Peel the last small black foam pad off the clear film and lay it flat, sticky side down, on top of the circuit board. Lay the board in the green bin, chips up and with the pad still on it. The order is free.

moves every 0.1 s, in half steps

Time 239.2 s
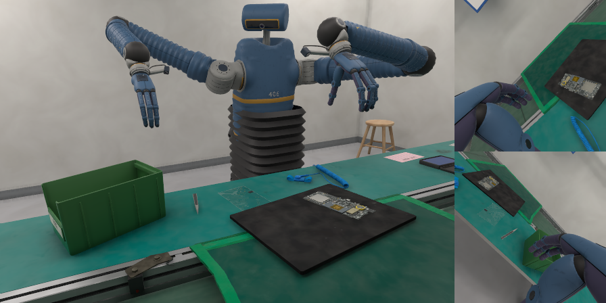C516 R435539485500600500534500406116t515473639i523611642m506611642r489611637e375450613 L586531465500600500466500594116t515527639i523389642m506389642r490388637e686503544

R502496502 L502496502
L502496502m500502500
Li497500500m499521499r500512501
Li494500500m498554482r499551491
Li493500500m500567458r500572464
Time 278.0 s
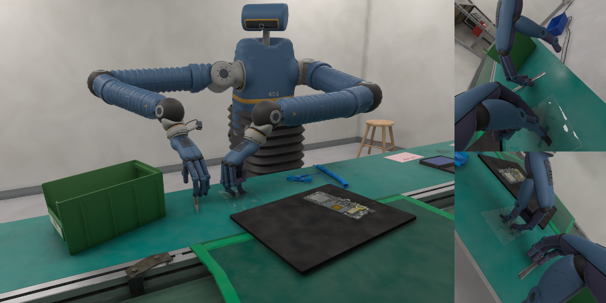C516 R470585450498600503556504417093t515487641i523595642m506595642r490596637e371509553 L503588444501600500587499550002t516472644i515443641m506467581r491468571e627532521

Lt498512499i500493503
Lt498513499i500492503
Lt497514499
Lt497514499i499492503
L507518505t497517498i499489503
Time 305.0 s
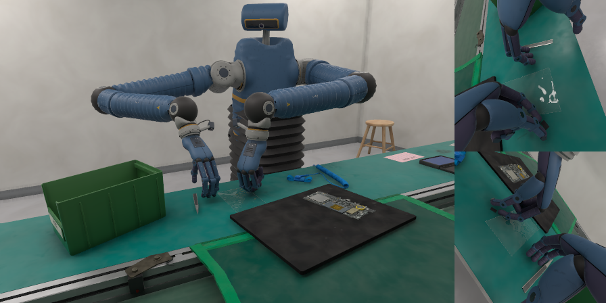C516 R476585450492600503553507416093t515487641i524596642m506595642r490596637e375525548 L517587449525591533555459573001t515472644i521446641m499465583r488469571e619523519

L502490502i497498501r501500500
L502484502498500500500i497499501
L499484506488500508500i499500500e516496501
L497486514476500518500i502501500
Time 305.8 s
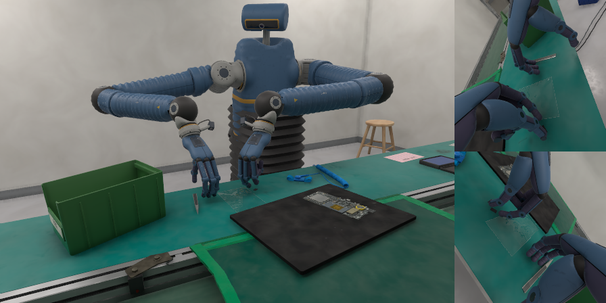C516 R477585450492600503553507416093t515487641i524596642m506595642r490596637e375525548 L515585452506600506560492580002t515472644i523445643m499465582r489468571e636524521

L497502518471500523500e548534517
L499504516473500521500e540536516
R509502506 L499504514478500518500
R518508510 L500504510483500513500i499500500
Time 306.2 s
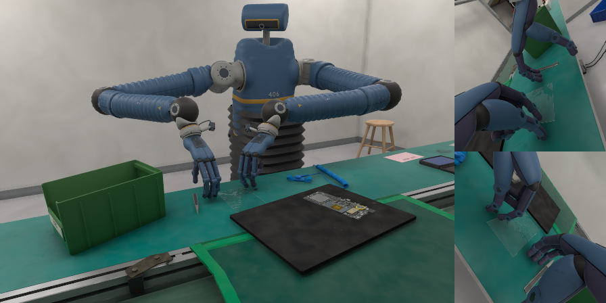C516 R478586450492600503553507416093t515487641i523596642m506595642r490596637e375525548 L514586454491599488559515579002t515472644i523445643m499465582r489468571e646532525

R521506508 L501504506491500506500
R519504508 L499506504r499500500
R515502509 L500506502
R515502509 L502508502
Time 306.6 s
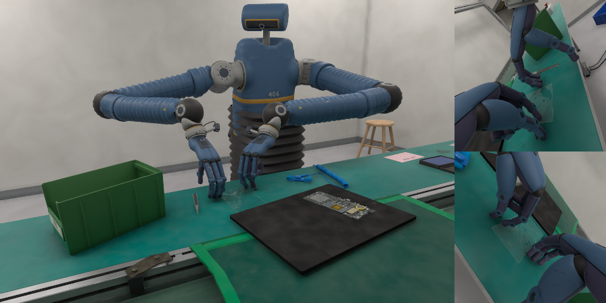C516 R481587452492600502553506416093t515487641i523595642m506595642r490596637e376529546 L513587454490598485559518579002t514472644i523444643m499466582r488468571e648535526

R517500507i500500501
R517500507 Lt501500500
Ri501501501 Lr501500500
Lt501501500
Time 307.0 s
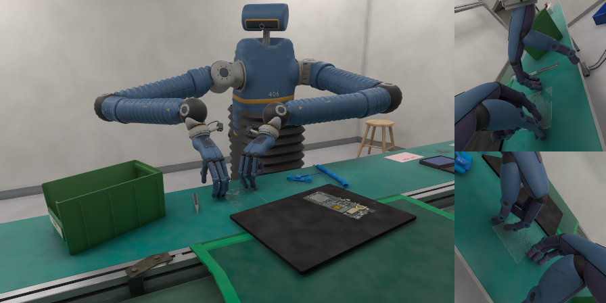C516 R484587452492600502553506415093t515487641i522595642m506595642r490596637e377532545 L513587454490598486559517579001t514471644i523444643m499466582r488468571e648535526

R502502502
hold
Ri502502500
R503502505
R505502505i503503500 Lm500499500
R507502505
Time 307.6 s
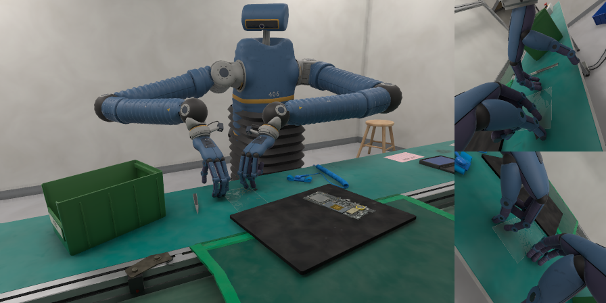C516 R484587452492600502553506415092t515487641i522594642m506595642r490596637e377533545 L513587454490598486559517579002t514471644i523444643m499465582r488468571e648535526

R509500506
Ri504504501 Lt502502500
hold
Ri505504501 L502508502
Ri506505500
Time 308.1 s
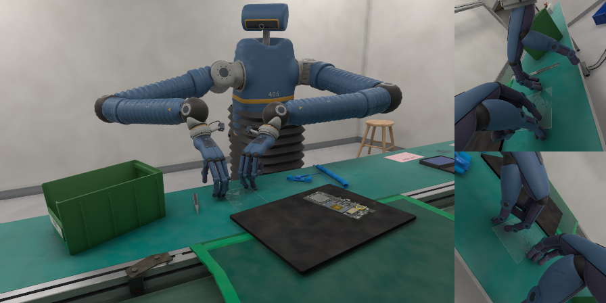C516 R484586452492600502552506415092t515487641i521594643m506595642r490596637e378533545 L513587454490598486559517579002t515472644i523444643m500465582r488468571e648535526

hold
R507502507
R511502508i507506499
hold
R513502509
R507502505i504503500
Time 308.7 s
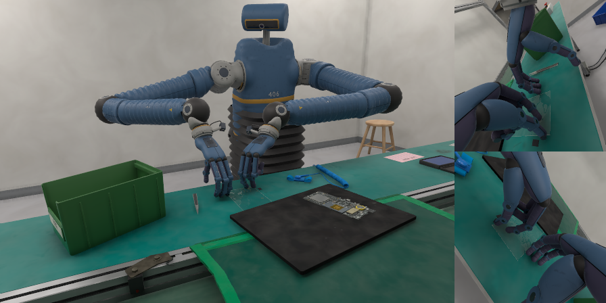C516 R485587453492600502552506415094t515487641i526598642m506595642r490596637e378534544 L514587454490598486559517579002t515471644i523444643m500465582r488468571e648535526

Ri502502500
Ri501501501 Lt501503500
hold
Ri500500501
L500502502
Ri500499500 L500498502
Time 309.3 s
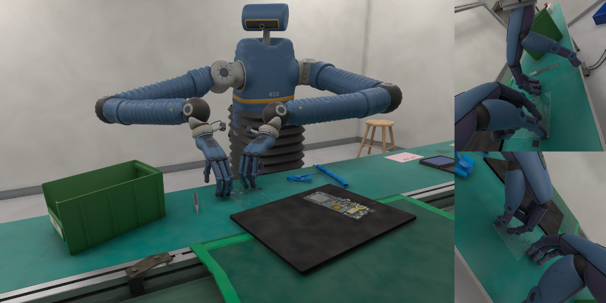C516 R486586453492600502553506415094t515487641i525598642m506595642r490596637e378534544 L513587454490598486559517579002t515472644i523444643m500465582r488468571e648535526

Ri499499500 L499492504
L501486506
R503502505i498498500 Lt500502500
R505502505 Lt499500500
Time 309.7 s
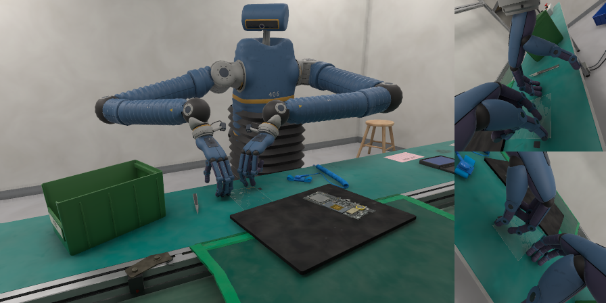C516 R486587453492600502553506416094t515487641i524597642m506595642r490596637e378535544 L513585454490598486559518579004t516473644i523444643m500465582r488468571e648534526

R507502505i499497501 Lt499499500
R507500505
R507500505
R507502505
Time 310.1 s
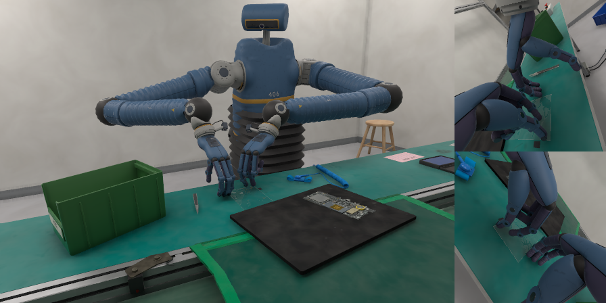C516 R487586454492600502553506416093t515487641i522595642m506595642r490596637e379536544 L513585454490598486559518579003t515473644i523444643m500465582r488468571e648534526

hold
Ri501499500
hold
Ri502499500 L500496502
hold
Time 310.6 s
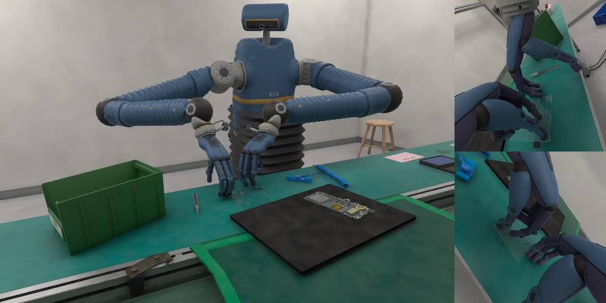C516 R488587454492600502553506415093t515487641i523595642m506595642r490596637e379537543 L513585454490598486559518579003t515473644i523444643m500465582r488468571e648534526

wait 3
R501502504i501500500
R503502505 Lr499500500
R505502505
Ri501500501
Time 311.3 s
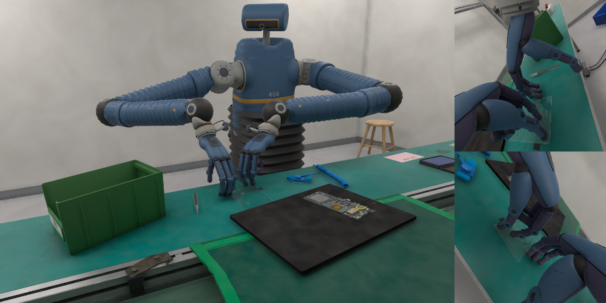C516 R488587454492600502553506415093t515487641i523595642m506595642r490596637e379537543 L513585454490598486559518579003t515473644i523444643m500465582r487468571e648534526

hold
Lr501500500
R501502504
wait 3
R500498502 L506476501e498486498
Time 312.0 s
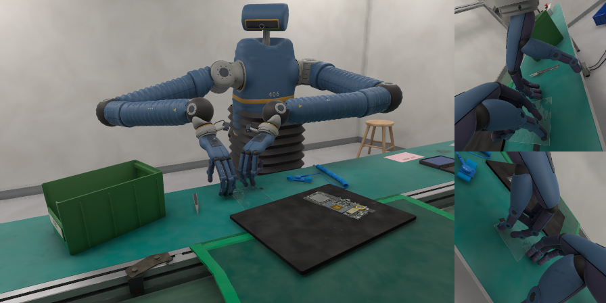C516 R489587454492600502553506415093t515487641i523595642m506595642r490596637e379537543 L513585454490598486559518579003t515473644i523444643m500465582r488468571e648534526

R496490501 L516456501500502500500e509472498
R496478501 L547454499502508498500e535464507
R498466502i499500500 L582472500505516495500e558468517
R502454502 L601486495505524493500e567466523
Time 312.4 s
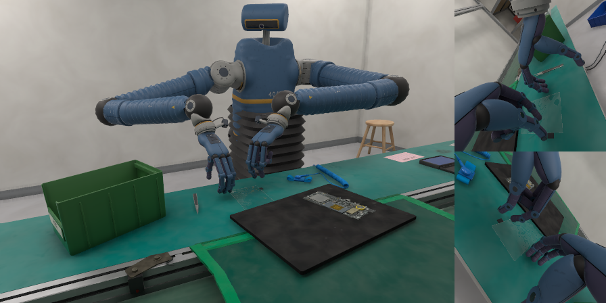C516 R488583454492600503553507416093t515487641i524595643m506595642r490596637e379536543 L523578454491599488564515575003t515473644i523444643m500465582r488468571e657527528

R502454502 L605502496508528491500
R500470502 L605506496510530492500
L601504495510530492500
L591504495508526491500
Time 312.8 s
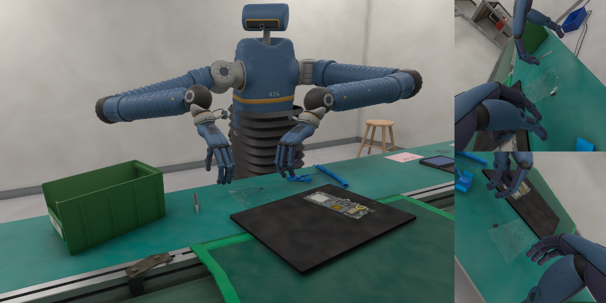C516 R488577454492600503553507416093t515487641i523595643m506595642r490596637e379534543 L545579453495600495580507560003t515473644i523444643m500465582r488468571e671523535

L574504496505522493500
L555502499505518495500e515504509
L541500500505512495500
L522498500503506496500
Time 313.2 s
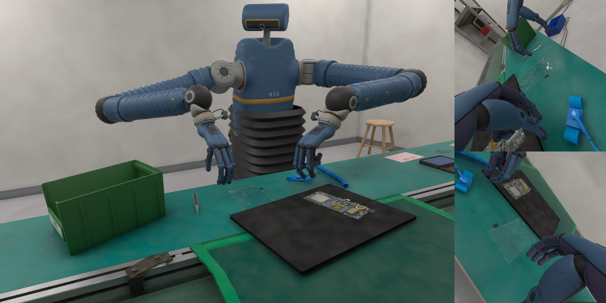C516 R488577454492600503553507416093t515487641i523595643m506595642r490596637e379534543 L558580452499600499587501549003t515473644i523444643m500465582r488468571e676523538

hold
hold
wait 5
Ri500501500m500499500
Rt500496500i498505500m499486498r500492499
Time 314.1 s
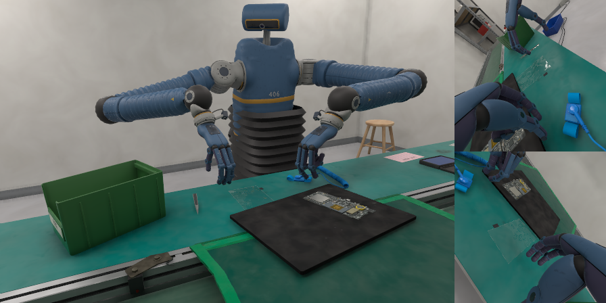C516 R488577454492600503553507416093t515487641i523595643m506595642r490596637e379534542 L559581452500600500587500548003t515473644i523444643m500465582r488468571e676523538

Rt500491499i495510500m499457479r499463489 Li499501500
Rt500489498i493513499m500445453r500442463
Rt500492498i494510499m501460451r502451444
Rt500494499m502483464r502476450
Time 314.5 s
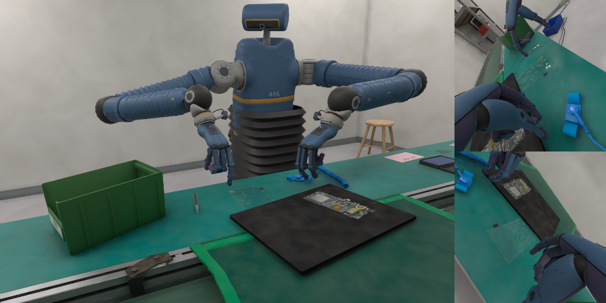C516 R488577454492600503553507416083t515475640i516609642m505538598r490537600e379534543 L559581452500600500587500548003t515473644i522444643m500465582r488468571e676523538

Rm501496484r502494473
Rm500499492r501499489
Rm500500497
Rt500504502i500499500
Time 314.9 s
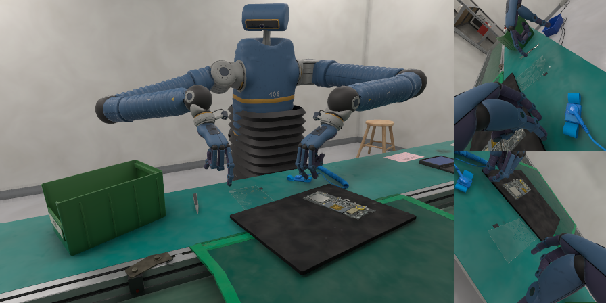C516 R488577454492600503553507416084t515473638i515611642m506534581r492531572e379534543 L559581452500600500587500548003t515473644i522444643m500465582r488468571e676523538

R504496503t500520503i500495500 Li500501499
R508496502498502500500t500516502i500492500 L499496504r501500500
R514496503t500511500i500490500
R518496501498504498500t500505500i500490500
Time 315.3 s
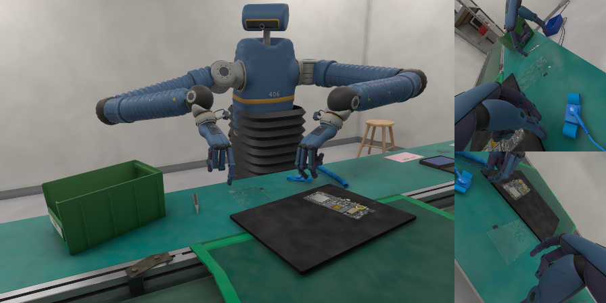C516 R489577454492600502553506415063t515491641i515602642m507534581r492531571e380536542 L559581452500600500587500548003t515473644i523445642m500465582r489468571e676523538

R520494502498504498500t500507501i500490500
R520494502498504500500t500508501i500490500 Lm500501500
R520494502498504498500i500489500
R520496500498504498500i500489500
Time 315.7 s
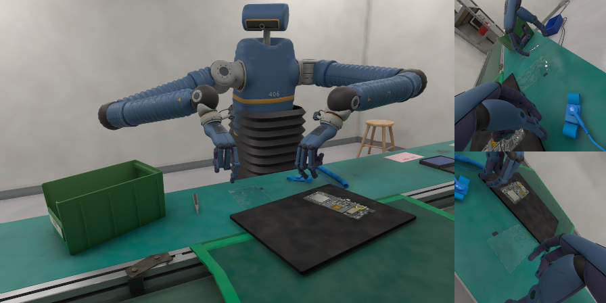C516 R493577454494600502550505414049t515497645i515589642m507534581r492531571e382541539 L559581452500600500587500548003t515473644i523445642m500465582r489468571e676523538

R520496502i500489500
R522496502496502499500t500505498i500489500
R520496500496504497500t500505500i500489500
R520496502498504498500t500507501i500489500
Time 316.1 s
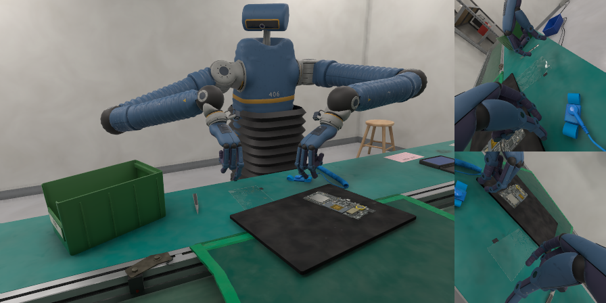C516 R498577453495600500548502412037t515502643i515574642m506535581r492531571e385545537 L559581452500600500587500548003t515473644i523445642m500465582r489468571e676523538

R520496502498504498500t499509501i500490500 Li499500500r499500500
R520496502498504500500t499510501i500490500
R520496502498504500500t499512501i500490500
R522496502498504498500t499512500i500495500
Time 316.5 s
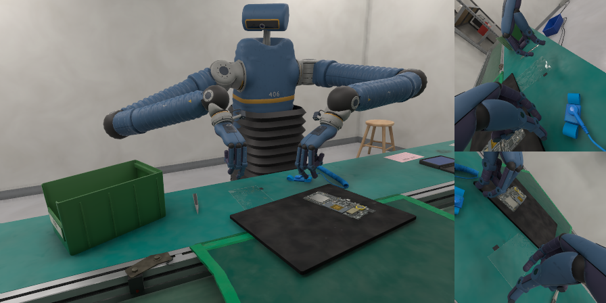C516 R502577453496600499545501411022t516511644i515561642m506536580r492531571e388549534 L559581452500600500587500548003t515473644i522444642m500466582r488468571e676523538

R520496502496504497500t499512500i500495500 Lr501500500
R520494502t499512500i500496500
R520494500498502500500t499501500i500497499
R520496500498504498500t499503500i501494498m500499497r500500497
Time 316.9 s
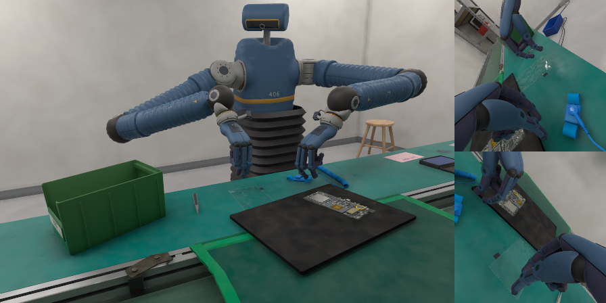C516 R506577453497600498543499410008t516522645i515556642m506536580r492531571e392553532 L559581452500600500587500548003t515473644i522444642m500466582r489468571e676523538

R520498502498504498500i500499500m500499500r499500500
R522496502498504498500t499505500r500500501
R522496502496504499500t498505500
R520496502496504499500
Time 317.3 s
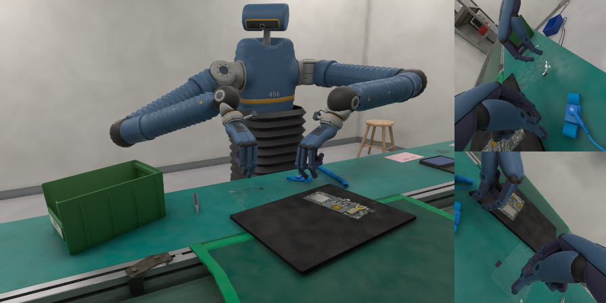C516 R511577453499600496540497409007t516524645i515555642m506536580r491531571e395557530 L559581452500600500587500548003t515473644i522444642m500466582r489468571e676523538

R520496502t499500499m500499501
R520494500498504498500t499503499i500496498m500499500r500500498
R520496502498504498500t499501499i499500500m500499501r499500500
R520498502498504498500i499500500r499500500
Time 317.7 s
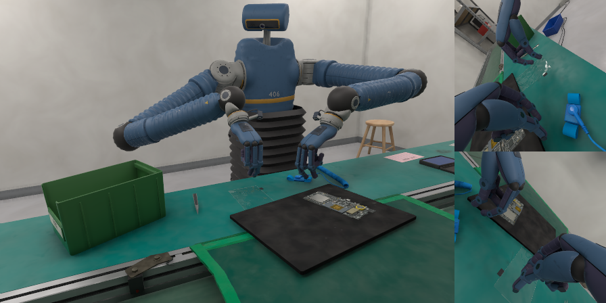C516 R514577452500600495538496408004t516526644i515554641m506536580r492531570e399560527 L559581452500600500587500548003t515473644i522444642m500466582r489468571e676523538

R520500502t499503499i500497499m500499499r500500499
R520500502498504500500t499500499i500501500m500499501r501500500
R518504501496504497500t499500499i500501501
R516506501496504497500m500499502r500500501
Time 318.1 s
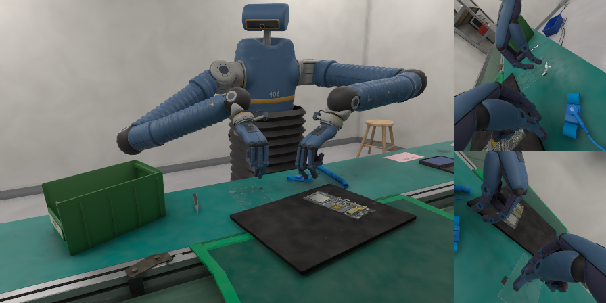C516 R519578452501600494535494407001t516529644i515555642m506536580r492531570e402564526 L559581452500600500587500548003t515473644i522444642m500466582r489468571e676523538

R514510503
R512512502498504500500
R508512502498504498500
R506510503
